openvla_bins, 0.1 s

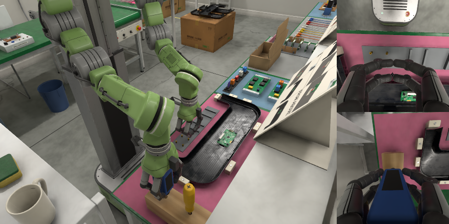R -13 196 640, 7 77 64, 61 -54 58, 39, tips 18 -27 147, 18 28 147, -18 28 147, -18 -27 147. L 84 78 934, 7 77 64, 60 -54 59, 0, tips 18 7 130, 18 -6 130, -18 -9 131, -18 8 131. Base. Camera 1477, -7 -77 -64

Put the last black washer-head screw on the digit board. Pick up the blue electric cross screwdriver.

128 128 128 128 128 128 42 128 135 125 128 119 123 128 119 123 128 137 123 142 124 129 128 128 128 0 128 128 128 128 128 128 128 128 128 128 128 128 128 128 128
